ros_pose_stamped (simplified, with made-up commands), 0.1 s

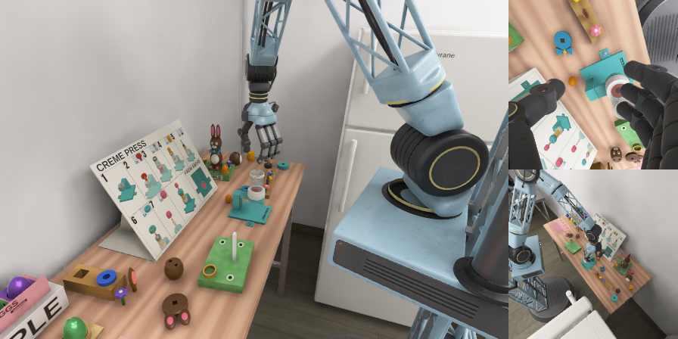R 575 -109 204, 0 0 -100, -98 18 0, 71, tips 0 -49 176, 30 46 178, 0 46 178, -30 45 178. Base. Camera 54 672 603, 50 -74 -45, -82 -57 3
pose: {position: {x: 0.5753, y: -0.1089, z: 0.2043}, orientation: {x: 0.641, y: -0.768, z: 0.000, w: 0.001}}
gripper: {position: 0.0715}
thumb: {thumb_x: 0.0000, thumb_y: -0.0487, thumb_z: 0.1756}
index: {index_x: 0.0303, index_y: 0.0456, index_z: 0.1776}
middle: {middle_x: 0.0000, middle_y: 0.0461, middle_z: 0.1776}
ring: {ring_x: -0.0303, ring_y: 0.0455, ring_z: 0.1776}
base: {forward: 0.0000, left: 0.0000, turn_left: 0.000}

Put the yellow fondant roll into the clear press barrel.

pose: {position: {x: 0.6092, y: -0.1523, z: 0.1956}, orientation: {x: 0.657, y: -0.754, z: 0.002, w: 0.000}}
gripper: {position: 0.0705}
thumb: {thumb_x: 0.0000, thumb_y: -0.0483, thumb_z: 0.1756}
index: {index_x: 0.0303, index_y: 0.0455, index_z: 0.1777}
middle: {middle_x: 0.0000, middle_y: 0.0454, middle_z: 0.1776}
ring: {ring_x: -0.0303, ring_y: 0.0457, ring_z: 0.1775}
base: {forward: 0.0001, left: 0.0000, turn_left: 0.000}
